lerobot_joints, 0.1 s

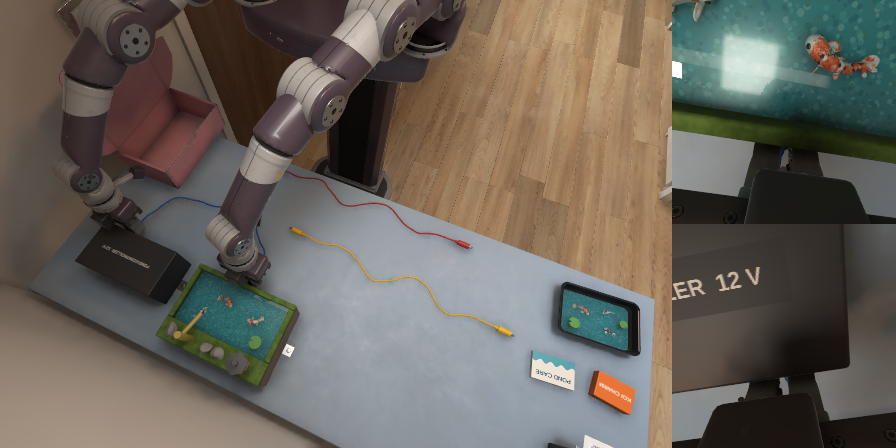R joints 13 90 -5 50 2 40 -15, 591 -313 45, 7 0 -100, 1 -100 0, 12. L joints -18 89 4 40 -2 44 20, 586 18 45, 7 0 -100, 0 -100 0, 12. Torso joints 839. Base. Camera 712 283 827, -38 -17 -91, -40 91 0
{"right_j1.pos": 13.4, "right_j2.pos": 90.3, "right_j3.pos": -4.6, "right_j4.pos": 50.5, "right_j5.pos": 1.5, "right_j6.pos": 40.2, "right_j7.pos": -15.2, "right_grip.pos": 13, "left_j1.pos": -18.4, "left_j2.pos": 88.7, "left_j3.pos": 4.0, "left_j4.pos": 39.8, "left_j5.pos": -1.8, "left_j6.pos": 43.6, "left_j7.pos": 19.6, "left_grip.pos": 13, "t1.pos": 839.0, "forward.pos": 0.0, "left.pos": 0.0, "turn_left.pos": 0.0}

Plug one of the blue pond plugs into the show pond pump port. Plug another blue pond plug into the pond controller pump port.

{"right_j1.pos": 13.2, "right_j2.pos": 92.3, "right_j3.pos": -5.6, "right_j4.pos": 47.4, "right_j5.pos": 1.7, "right_j6.pos": 41.3, "right_j7.pos": -15.2, "right_grip.pos": 0, "left_j1.pos": -18.2, "left_j2.pos": 90.7, "left_j3.pos": 2.5, "left_j4.pos": 37.1, "left_j5.pos": -2.1, "left_j6.pos": 44.4, "left_j7.pos": 19.7, "left_grip.pos": 0, "t1.pos": 838.9, "forward.pos": 0.0, "left.pos": 0.0, "turn_left.pos": 0.0}
